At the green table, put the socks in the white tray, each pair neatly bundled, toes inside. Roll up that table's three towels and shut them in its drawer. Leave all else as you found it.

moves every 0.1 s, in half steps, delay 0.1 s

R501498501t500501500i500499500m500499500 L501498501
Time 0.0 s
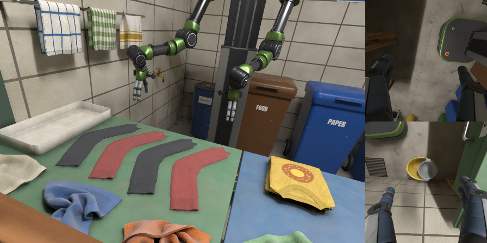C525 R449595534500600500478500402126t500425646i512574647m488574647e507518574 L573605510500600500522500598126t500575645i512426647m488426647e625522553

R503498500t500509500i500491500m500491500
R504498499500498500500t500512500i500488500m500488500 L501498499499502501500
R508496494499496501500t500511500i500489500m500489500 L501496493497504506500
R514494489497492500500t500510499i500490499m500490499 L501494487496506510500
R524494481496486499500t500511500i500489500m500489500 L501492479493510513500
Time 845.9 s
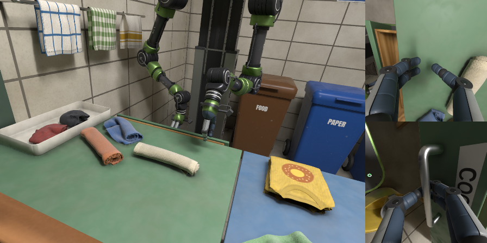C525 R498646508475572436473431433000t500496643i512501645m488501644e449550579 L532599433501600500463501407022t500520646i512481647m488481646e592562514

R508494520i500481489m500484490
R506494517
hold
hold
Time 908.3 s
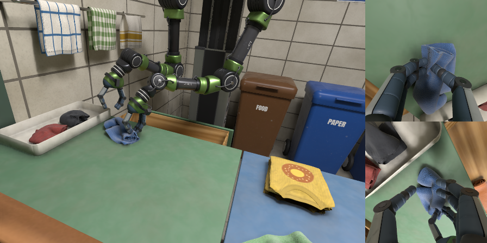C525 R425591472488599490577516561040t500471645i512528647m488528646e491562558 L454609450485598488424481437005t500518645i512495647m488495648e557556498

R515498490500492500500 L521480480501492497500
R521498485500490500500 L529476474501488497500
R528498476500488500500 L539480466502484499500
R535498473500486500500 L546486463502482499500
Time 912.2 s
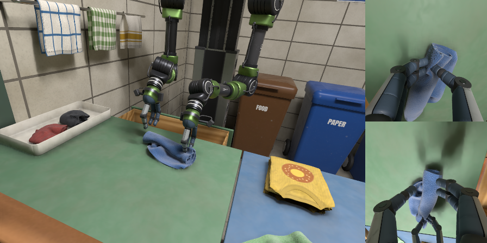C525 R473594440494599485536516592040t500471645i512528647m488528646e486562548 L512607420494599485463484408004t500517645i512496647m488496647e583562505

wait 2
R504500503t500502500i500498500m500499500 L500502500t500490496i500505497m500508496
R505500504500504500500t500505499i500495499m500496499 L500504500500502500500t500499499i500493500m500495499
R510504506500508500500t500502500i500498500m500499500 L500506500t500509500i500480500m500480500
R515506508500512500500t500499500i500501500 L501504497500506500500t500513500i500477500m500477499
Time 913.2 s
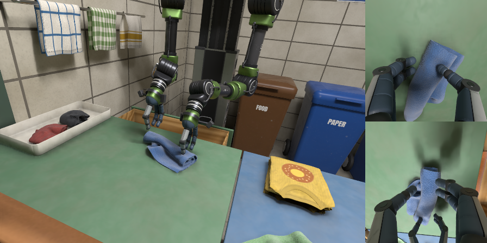C525 R476596442493599486545516588037t500472646i512527646m488526646e486562549 L511607419494599485459484410045t500533645i512471647m488471646e583562504

R519510511500510500500 L497476495500506500500t500498500
R516510510500510500500 L495474496t500497500
R515510508500508500500 L496474497500504500500
R513508507500506500500 L496474497500504500500
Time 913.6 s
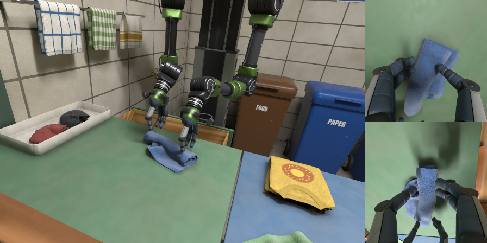C525 R479598443492599486550516585037t500472646i512527646m488526646e486562550 L511603418493599486457484411043t500531645i512471647m488471646e582562503

R508506507 L497478499
R505504506 L497484499
R505502504500502500500
L501496502
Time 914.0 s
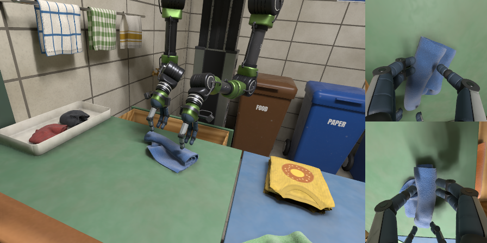C525 R480599444492599487551516584037t500472646i512527646m488526646e486562551 L510600418493599486456484412043t500531645i512471647m488471646e581562503

hold
L501498502
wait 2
R503502505 L503500505502502499500t500503500i500496500m500496500
R507508510 L504502512504504498500
R513516516502500499500 L506508517505504497500
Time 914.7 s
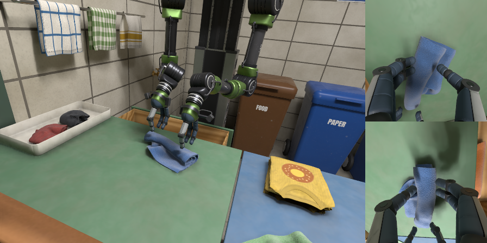C525 R480599444492599487552516584037t500472646i512527646m488526646e486562551 L510600418493599486455485412045t500532645i512470647m488470646e581562503

R514526518 L506516520505506497500
R512532514 L506524515505504497500
R506538508 L503532510
R504542503 L502538504504500498500
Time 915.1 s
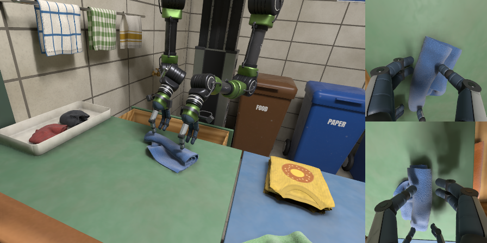C525 R482603446492599487552515584037t500472646i512527646m488526646e485562553 L511603421495599489453488413049t500533645i512467647m488467646e582562504

R501544502 L500542500
R501538502 L500540500
R499530503498500501500 L500532500
L501520502
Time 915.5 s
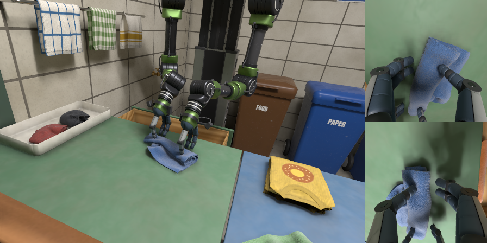C525 R482610446492599487552515584037t500472646i512527646m488526646e485562554 L511610421495599491453490413049t500533645i512467647m488467646e582562503

R501510502
Lt500501501
hold
hold
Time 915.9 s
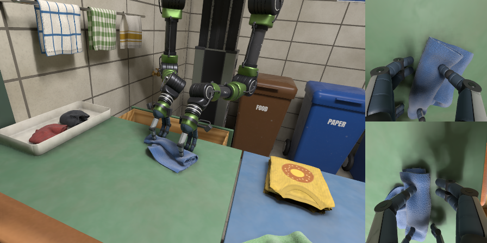C525 R482611446492599486552516584037t500472645i512527646m488526646e485562554 L511611421495599490453489413049t500534645i512467647m488467646e582562504

R499502498t500505500i500495500m500496500 L499502498t500495500i500505500m500505500
R498500496 L498502496
R498500496t500505500m500496500 L497502495t500495500i500505500
R498500496t500505500i500495500m500496500 L498502496t500495500i500505500m500505500
R499500498500500500500t500505500i500495500m500496500 L499500498t500495500i500505500m500505500
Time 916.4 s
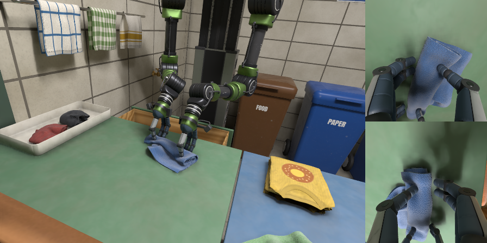C525 R482611445492599486552516584029t500476645i512522646m488523646e485562553 L510611420495599490453489413040t500529645i512472647m488472646e582562503

Rt500505500i500495500m500496500 L499500498500500500500t500495500i500505500m500505500
R500500500t500505500i500495500m500496500 L499502498t500495500i500505500m500505500
R500498500t500505500i500495500m500496500 L499502498t500495500i500505500m500505500
Rt500505500i500495500m500496500 L499502498t500495500i500505500m500505500
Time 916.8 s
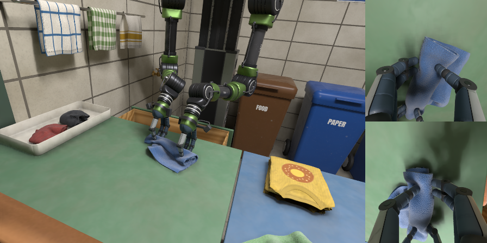C525 R481610445492599486552516584020t500480646i512517647m488518646e485562553 L510611419495599490453488413030t500525645i512478647m488477646e581562502

R498498501502500499500t500505500i500495500m500496500 L499500498t500495500i500505500m500505500
R498500501504500498500t500501500i500495500m500495500 Lt500495500i500505500m500505500
R499500498i500494500m500495500 L502500499t500495500i500505500m500505500
R500500500504500498500i500494500m500495500 L502500499t500495500i500505500m500505500
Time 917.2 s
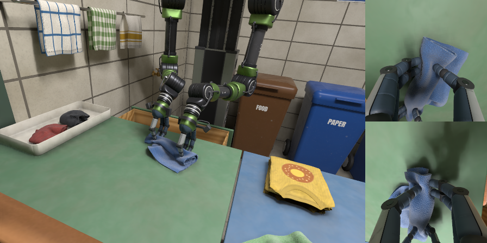C525 R481610444492599487552516584015t500482646i512513647m488515647e485562552 L510610418494599489453488413022t500521646i512483647m488482647e581562502

Ri500494499m500494499 L501500497t500494500i500506500m500505500
R498498501i500493499m500494499 Lt500494500i500506500m500506500
R498500501502500499500i500493499m500493499 L499500498t500499499i500506499m500506499
Ri500493499 Lt500500499i500507499m500507499
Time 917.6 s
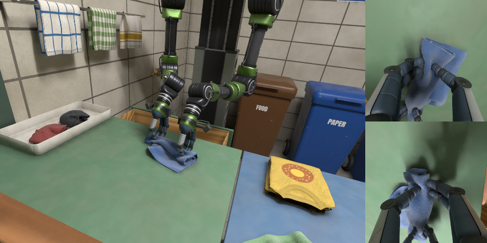C525 R481610444493599488552514584012t500481646i512508647m488511647e485562552 L509610418494599490453488413015t500518646i512487648m488485648e580562502

Ri500493499m500494499 L500502500502500499500i500507499m500508499
R500500500i500493499m500493499 Li500507499
Rm500493499 Lt500499500i500507499m500507499
Rm500493499 L502500499i500507499m500508499
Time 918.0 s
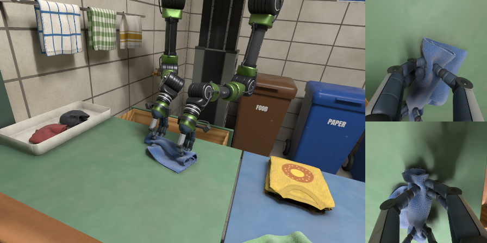C525 R481610444493599488552514584010t500479647i512505648m488508648e485562551 L509610418495599490453489413013t500521646i512491648m488489648e580562501

Rt500503499 Li500508499m500508499
Rt500508497i500493496m500494497 Lt500498499m500509498
Rt500512496i500490495m500491496 Lt500495498i500505497m500506497
Rt500515494i500488494m500490494 Lt500490497i500508496m500508496
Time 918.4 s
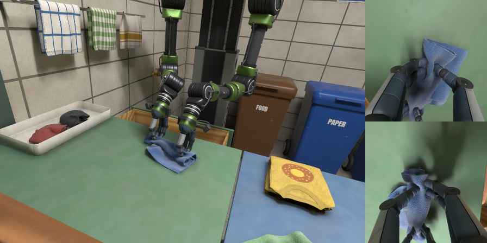C525 R481610444493599488552514584008t500479646i512503648m488506647e485562551 L509610418495599490452489413011t500523646i512495648m488493648e580562501

Rm500490495 Lt500486496i500510495m500510495
Lt500485495i500511495m500511495
hold
R499498503t500513496 L501500502
R497494499500498500500 L501496502500498500500
R495488496 L502490499498496501500t500488496
R491476487498494501500 L502478495496492502500
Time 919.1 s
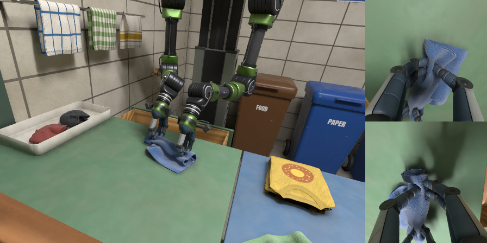C525 R481609444493599488552514585007t500480646i512503647m488505647e485562551 L509610418495599490453489413008t500520645i512495647m488494647e580562501

R487466480497492504500 L501468493495490503500
R485460474496490505500 L500460491495486503500
R483458471495488503500 L500458491495484503500
R484458468495488503500 L500458491495482503500
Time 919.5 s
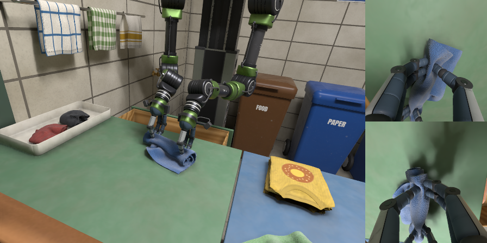C525 R479605441492599486548516586007t500480646i512503647m488505647e486562549 L509605416494599487458486410007t500519645i512496647m488495647e580562501

R483458466495486503500 L499458489492482502500
R484460464495486503500 L499460489492482502500
R483462462496486502500 L499460489492482502500
R483464462496486502500 L499462489495482503500
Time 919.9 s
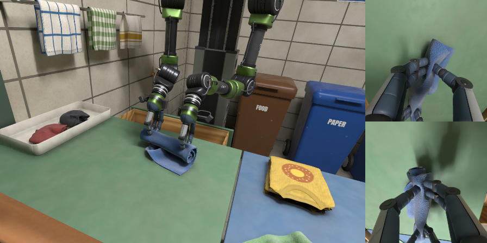C525 R476598435492598483541519589006t500481646i512503647m488505647e486562544 L509598414494598483467482407007t500519645i512496647m488495647e578561500

R484470465496488502500 L499468489495484503500
R489480474496492502500 L498476492496486502500
R494486483 L500486496
R497492495498498501500
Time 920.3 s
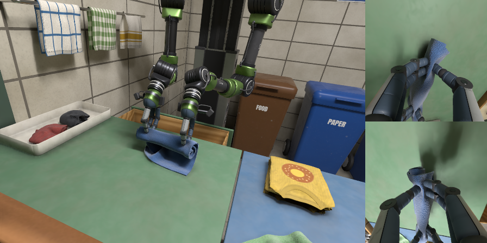C525 R474594429493598481535520591006t500481646i512503647m488505647e485562540 L509594412495598480476479405007t500519645i512496647m488495647e577561499

R499496498
hold
L501498502
hold
hold
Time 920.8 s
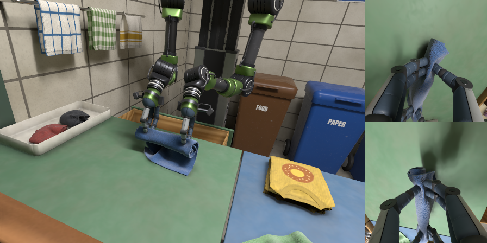C525 R473593428492598480535521591006t500481646i512503647m488505647e485562540 L509593412495598480477479405007t500519645i512496647m488495647e577561499

R500494500 L500494500
R499488498 L501488497
R495474491498500501500 L498474492496500500500
R492460484496502502500 L497460486
R489448479495502503500 L495448482494500501500
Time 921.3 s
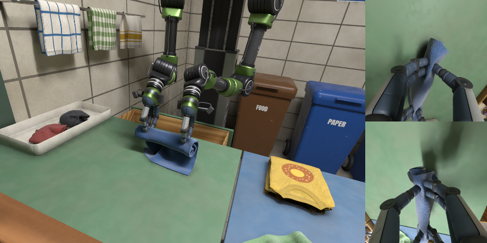C525 R473590427492598480535522591006t500481646i512503647m488505647e485562538 L508590411495598478477478405007t500519645i512496647m488495647e576561498

R488442477493502504500 L494442480494498501500
R489438474492502502500 L494438479494498501500
R489438474492502502500 L493438477492500502500
R489438474 L493436477492500502500
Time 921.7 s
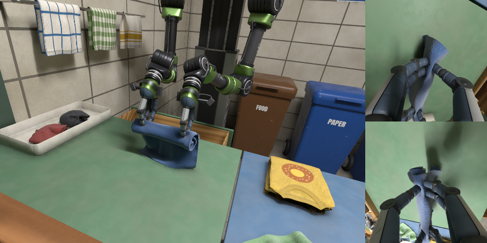C525 R471581422491597476536526590006t500481646i512503647m488505647e485561533 L507581407494597475477475406007t500519645i512496647m488495647e573560495

R489436474495500503500 L493438477492500502500
R490438476493500504500 L491438478
R491442478493500504500 L492442480494500501500
R494454483495500503500 L494454483495500503500
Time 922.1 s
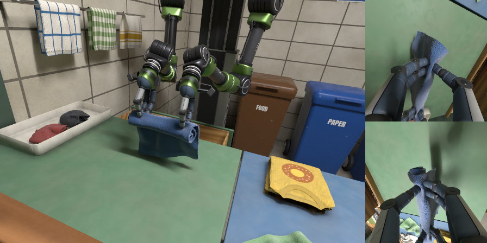C525 R469571418489596473535529589006t500481646i512503647m488505647e485560527 L505571403493596472477471407007t500519645i512496647m488495647e569558491

R494466488496500502500 L496466488
R497482495
R499490498
hold
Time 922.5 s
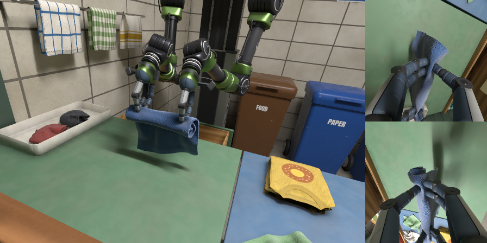C525 R468567416489595471535531589006t500481646i512503647m488505647e484559525 L505567402492595470477469408007t500519645i512496647m488495647e568558489

hold
hold
hold
hold
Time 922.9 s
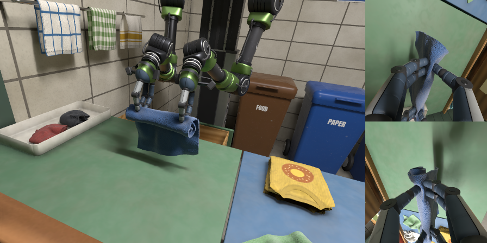C525 R468567416489595471535531589006t500481646i512503647m488505647e484559525 L505567402492595470477469408007t500519645i512496647m488495647e568558489

hold
hold
hold
hold
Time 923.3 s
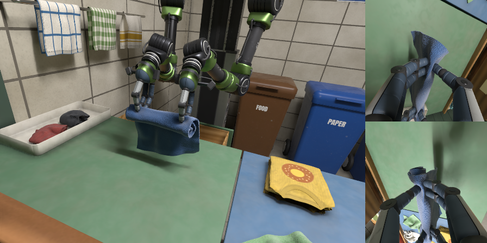C525 R468567416489595471535531589006t500481646i512503647m488505647e484559525 L505567402492595470477469408007t500519645i512496647m488495647e568558489

hold
hold
hold
hold
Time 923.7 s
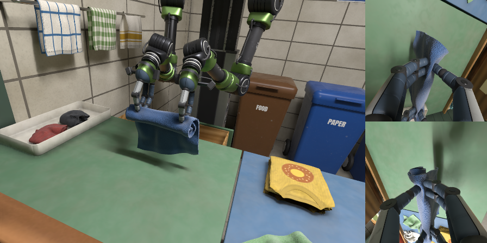C525 R468567416489595471535531589006t500481646i512503647m488505647e484559525 L505567402492595470477469408007t500519645i512496647m488495647e568558489

hold
hold
hold
R499498498 L501498497
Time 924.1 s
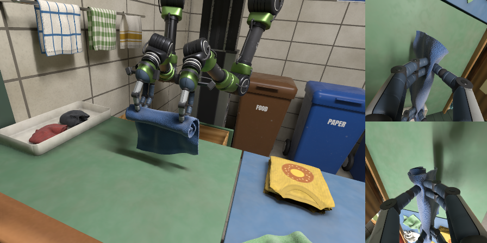C525 R468567416489595471535531589006t500481646i512503647m488505647e484559525 L505567402492595470477469408007t500519645i512496647m488495647e568558489

R495500491 L497498490
R491502478 L491502478
R484506465498500501500 L486506464497500499500
R478514453 L480514452
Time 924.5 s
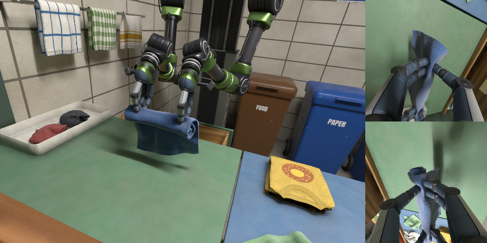C525 R467567413489595471535531588006t500481646i512503647m488505647e484558522 L503568399493595470477469408007t500519645i512496647m488495647e566557487

R476522445496500502500 L476520445496500502500
R476532445 L476530445496498502500
R478538448496500502500 L478536448
R482546460495500503500 L483546459495500503500
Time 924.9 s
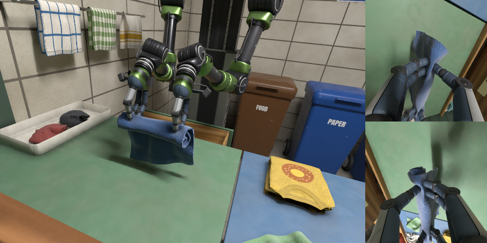C525 R463572404488595470535532588006t500481646i512503647m488505647e483556517 L499572389493595469478468408007t500519645i512496647m488495647e563555483

R486552473 L488552472
R499550503 L501552502
R510546533 L512546532
R522538556 L522538556497500499500
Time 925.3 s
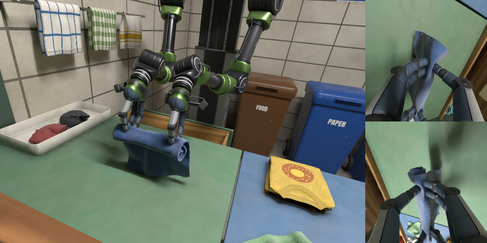C525 R462580402487594469534534588006t500481646i512503647m488505647e483557518 L498580387492594467477466409007t500519645i512496647m488495647e564555484

R527534569 L528532569
R529528570 L529528570500500500500
R528526569502500499500 L530528568503498501500
R528526567505500497500 L529526566504498500500
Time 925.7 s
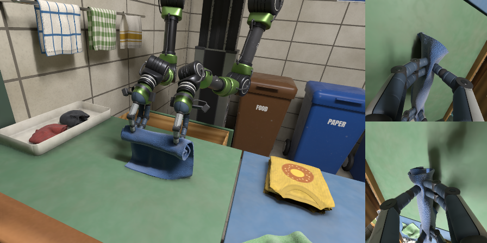C525 R467585413487594468534534587006t500481646i512503647m488505647e484560530 L503585398492594467478466409007t500519645i512496647m488495647e571559492

R528526567 L531526565506500499500
R529526566507500496500 L531526565508500498500
R529526566507500496500 L531526565508500498500
R530528563510500497500 L531528565510500497500
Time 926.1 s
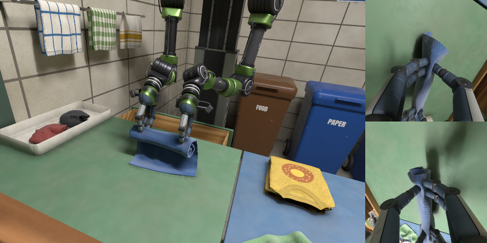C525 R471590423489595471535531589006t500481646i512503647m488505647e485562539 L507590409492595470477470407007t500519645i512496647m488495647e577561499

R528530564510500497500 L530530563510500497500
R529532561510500497500 L531532560510500497500
R530534559511500495500 L530536559510500497500
R529538557512500496500 L531538556512500496500
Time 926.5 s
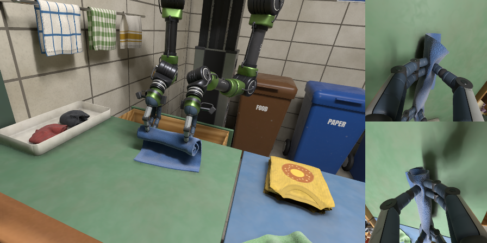C525 R476595433491597476535525590005t500481646i512503647m488505647e486562547 L512595418494597476477475406007t500519645i512496647m488495647e583562505

R530542554512500496500 L530540554512500496500
R531544552512500496500 L531544552512498496500
R528546551512500496500 L533546551513498498500
R527542544511500495500 L529542544513500498500
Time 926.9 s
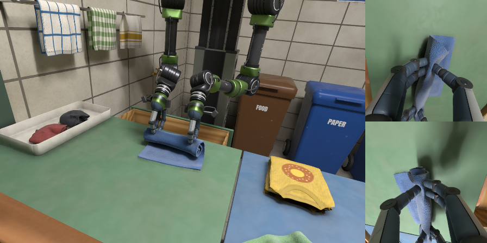C525 R481602442493598483536519592005t500481646i512503647m488505647e485562553 L517602427496598482477481405007t500519645i512496647m488495647e588562510

R523538540511500495500 L525536539513500498500
R516528528509502495500 L516526528
R510518520 L512518519
L507508510504500498500
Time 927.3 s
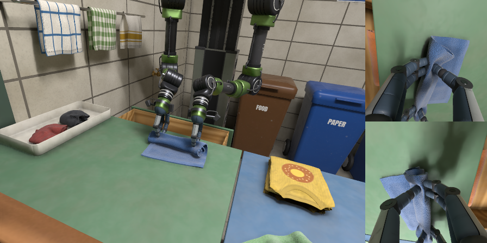C525 R484607447495599488537513592005t500482645i512503647m488505647e485562556 L520607432497599487476487404006t500519645i512496647m488495647e591562513

L505504504502500499500
hold
R501500502 L501500502
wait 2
R500498500502500499500
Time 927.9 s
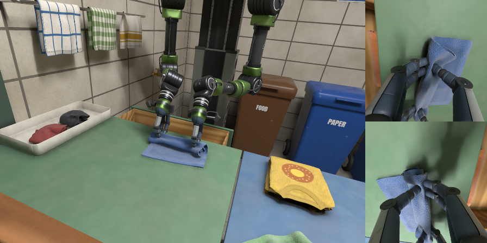C525 R484608447495599488537513592005t500482645i512503647m488505647e485562556 L521608433497599488476487404006t500519645i512496647m488495647e592562513

L501498502502500499500
R500498500504500500500 L500498500504500500500
R498498501506498499500 L500498500508500498500
R500496500512498496500 L502496499512500496500
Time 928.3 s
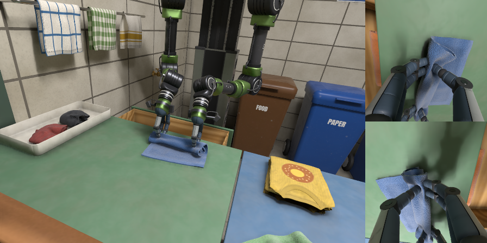C525 R484608447496599490537511592005t500482645i512503647m488505647e485562555 L521608433497599490476489404006t500519645i512496647m488495647e591562512

R499494498515498494500 L501494497516502496500
R499492498520498492500 L501494497521502496500
R499492498524498490500 L499494498526502493500
R498492496530500489500 L498492496529502492500
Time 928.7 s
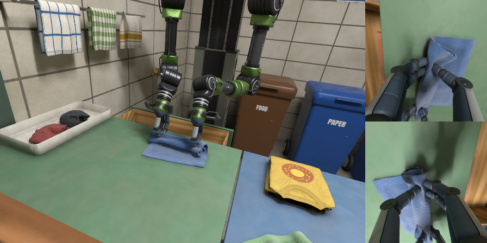C525 R484607447500600500536500593005t500482645i512503647m488505647e486562549 L521607432500600500475500403006t500518645i512495647m488494647e587562509

R498492496534500487500 L498490496534504492500
R498490496536500486500 L500490496537504490500
R498490496537498485500 L500490496539504489500
R499488498538498487500 L500488496539502489500
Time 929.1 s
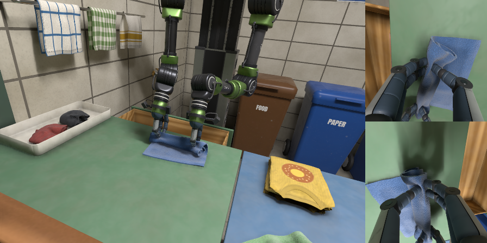C525 R484606447507598519535480592005t500482645i512503648m488505647e486562538 L520606432506598519474520406006t500518644i512495648m488494648e580562501

R499488498538500487500 L501488497539502489500
R501488497538500487500 L501488497539502489500
R501488497537500485500 L501488497539502489500
R499490498539500484500 L501490497539502489500
